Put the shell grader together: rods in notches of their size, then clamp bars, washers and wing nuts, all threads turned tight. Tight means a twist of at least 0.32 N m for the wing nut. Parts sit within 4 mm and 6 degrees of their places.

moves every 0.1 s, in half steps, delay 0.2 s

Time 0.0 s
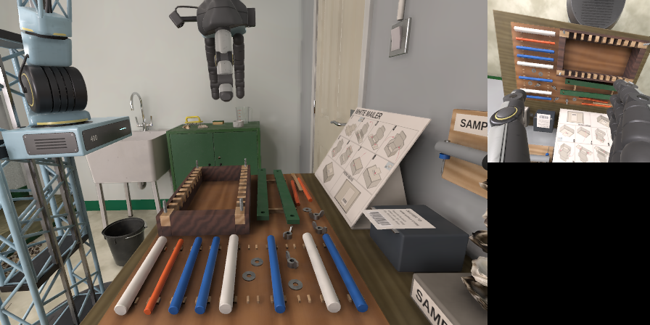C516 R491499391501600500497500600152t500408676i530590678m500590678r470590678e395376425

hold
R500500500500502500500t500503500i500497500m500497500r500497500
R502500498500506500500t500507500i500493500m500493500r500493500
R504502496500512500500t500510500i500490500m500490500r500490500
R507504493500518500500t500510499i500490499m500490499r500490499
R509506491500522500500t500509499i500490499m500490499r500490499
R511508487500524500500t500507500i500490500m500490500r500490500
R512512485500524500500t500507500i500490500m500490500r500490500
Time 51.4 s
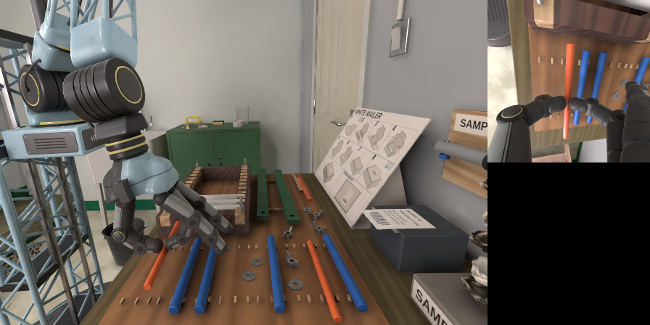C516 R462564350520598499598480502004t500484658i530607671m500511660r470602673e432400409

R518476617502440500500i500502499
R520484627500442500500i500497501
R522490634500448498500i500497501
R522492634502450498500i500500499e487478548
R522496632502454500500i500497501
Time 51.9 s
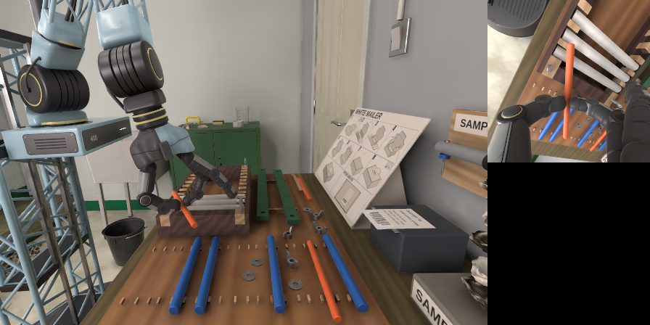C516 R466557377519598509586479547004t500484658i530605672m500511660r470601674e423390420

R522498634502454500500
R522500634504456500500
R522500632504456500500
R522504632502454500500e509498547
R522506634502452500500e513500551
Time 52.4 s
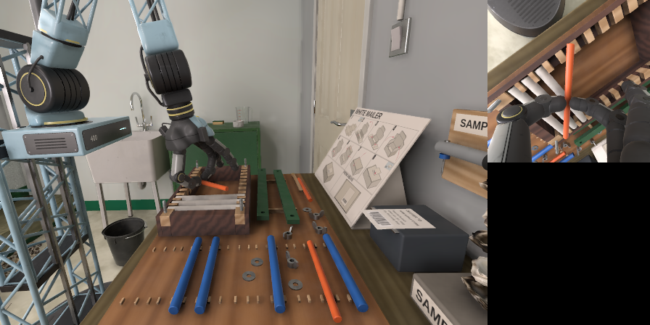C516 R471556412515598517560478577004t500484658i530601673m500511660r470601674e421386432

R522506634504450500500e515504549
R522506632504448500500e517506544
R521508624504452500500e519508542
R520508611502458498500e520510540
R514506579502472498500
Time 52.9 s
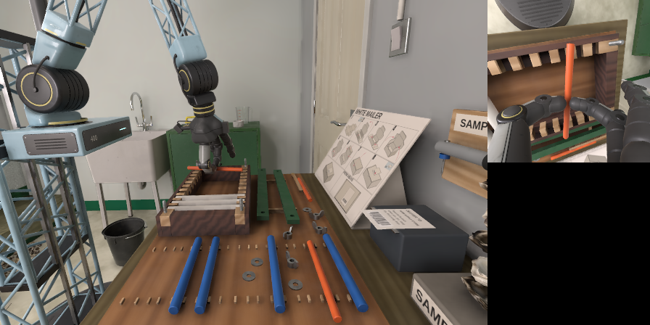C516 R476557446506597522521477595004t500484658i530601673m500511660r470601674e424386445

R509502549502486500500
R502502520
hold
R500500500
hold
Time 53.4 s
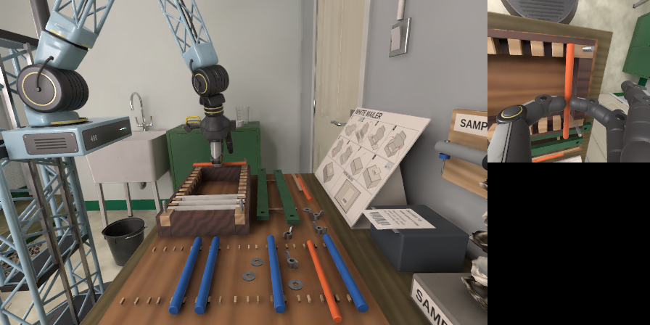C516 R478559462502597524504476597004t500484658i530601673m500511660r470601674e427388453

R500500500
R500508500
R500516500
R502524500
R500526500t500503499i500499501m500496498
R500522500t500501499i500499500m500499499
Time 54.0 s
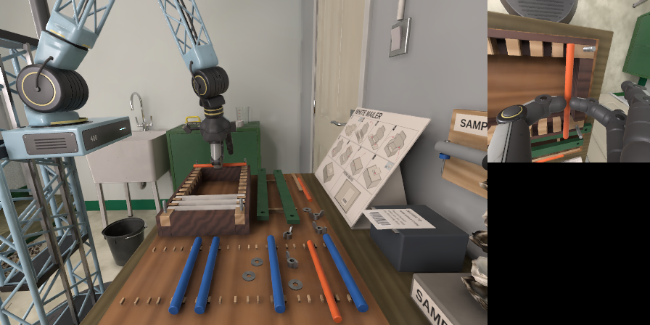C516 R478560462502597524504476597004t500484658i530601673m500511660r470601674e428389452

R500516500t500499500i500500499m500501500
Ri500501499
Rt500498500i500501500m500501500
Rt500496500i500511494m500505500r500511494
Rt500497500i500516490m500505500r500516490
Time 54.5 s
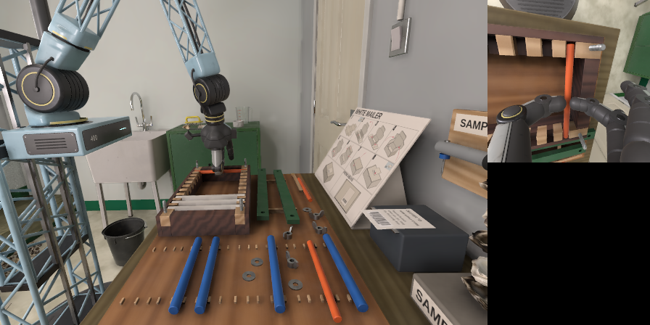C516 R478565462502597524504476597005t500483658i530600673m500512660r470601674e433392450

Ri500518488r500516489
Ri500513491m500502500r500513490
R500494498i500508494r500509493
R500488496500498500500i500504497r500506495
R505478491500490500500i500502498
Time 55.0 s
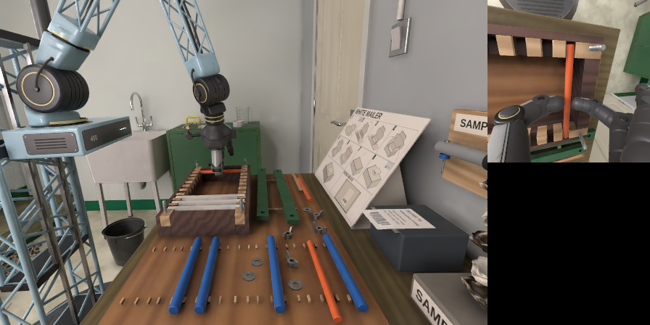C516 R478565462502597524504476597013t500480658i530620661m500517660r470618662e432392450

R517472486498480500500t500499500m500501500
R538476478496462500500m500502500r500501499
R557486472496444500500i500503497e524516514
R579496463494434499500
R594500458494430499500
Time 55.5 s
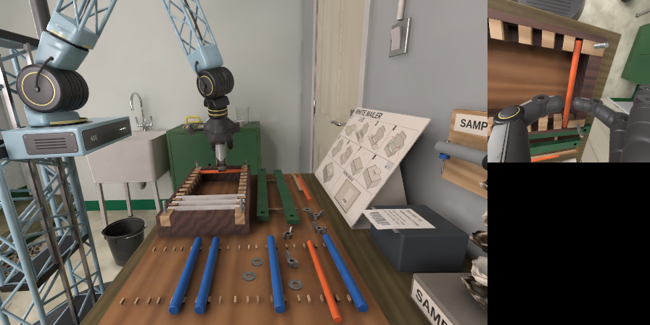C516 R481560459499597523490477597015t500480658i530622660m500518660r470624657e430390451

R608504452494430497500
R615508450496430496500e563556487
R619510447496432496500
R619510447495432494500
R617512447495432492500
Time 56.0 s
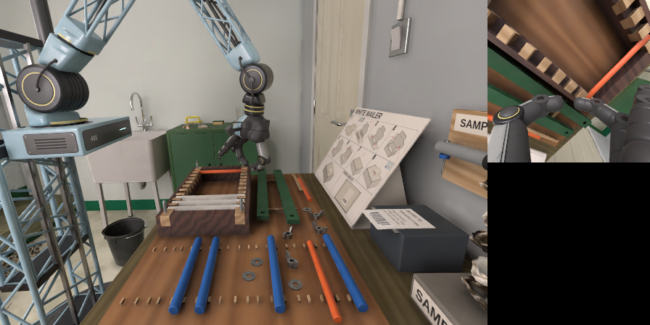C516 R506560448489598514435482574016t500479658i530622660m500519660r470624657e444401450

R611512450497432492500
R592512460497442494500e540556445
R573512470499452494500e525550415
R558510474499462494500e514544402
R546506477500474496500e510538421
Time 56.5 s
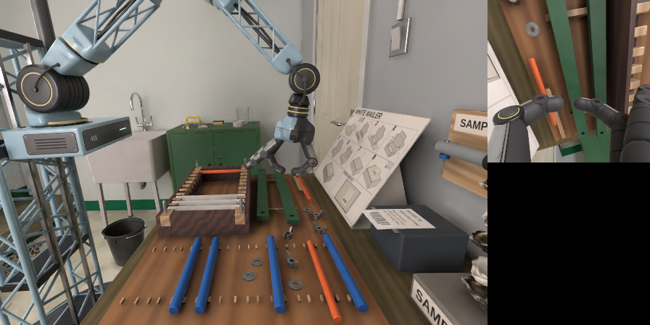C516 R534563436486599503404486525016t500479658i530622660m500519660r470624657e458418441

R533502486500486496500e507526449
R516502496e501512476
hold
hold
hold
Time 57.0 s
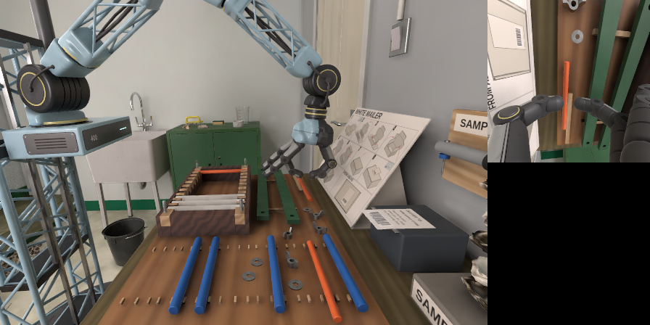C516 R545564431488599500401488504016t500479658i530622660m500519660r470624657e461426425

hold
hold
R498500502
hold
hold
hold
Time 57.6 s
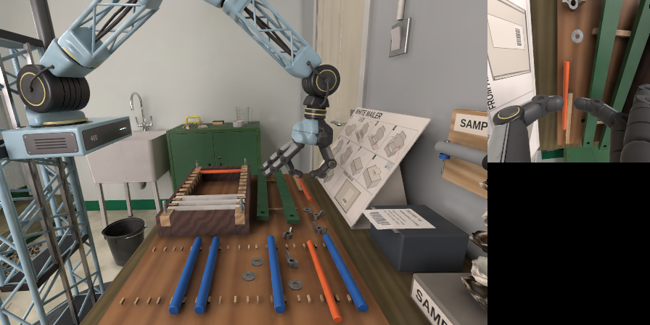C516 R545564432489599500401489504016t500479658i530622660m500519660r470624657e461426425

R500514498e505512487
R500532498e507526473
R500548498e512538464
R502550498e513540466
R500540500e509532473
R500526500e504520479
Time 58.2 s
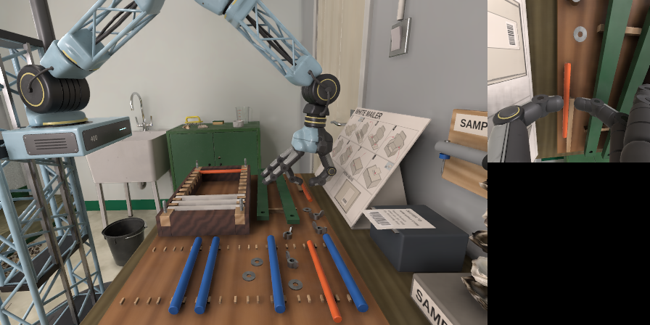C516 R545571431488599500401488504016t500479658i530622660m500519660r470624657e462430421

hold
R498502500i500503497
hold
Rt500504500i500502498m500496500
Rt500505500m500495500
Rm500495500
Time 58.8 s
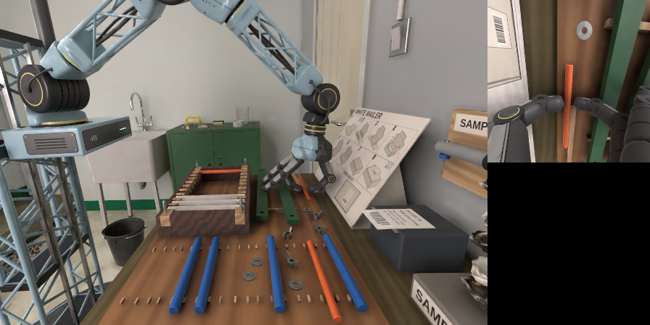C516 R545576431488599500401488504016t500479658i530623659m500519660r470624657e464435416

Rt500504500m500495500
Rt500499500m500495500
Rm500495500
Rm500495500
Rt500502499i500501499m500498498r500499501
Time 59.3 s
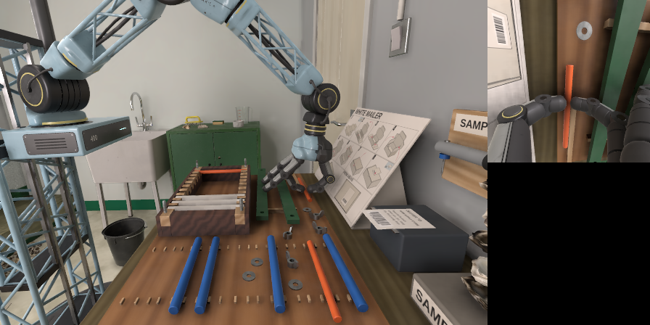C516 R545576431488599500401488504005t500484658i530623659m500512660r470624657e464435416

Rt500504498i500497503m500497497r500493506
Ri500494505
Rt500505498i500492507m500496498r500492506
Ri500491507m500495498r500492506
Ri500491507r500492506
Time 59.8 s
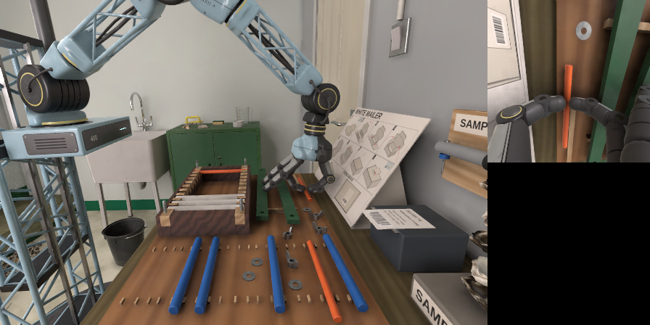C516 R545576431488599500401488504004t500483658i530622660m500510660r470622660e464435416

Ri500492506r500492506
Rr500492506
R502504500
R502498500r500492505e493494489
R500486502m500495497r500492505e486488479
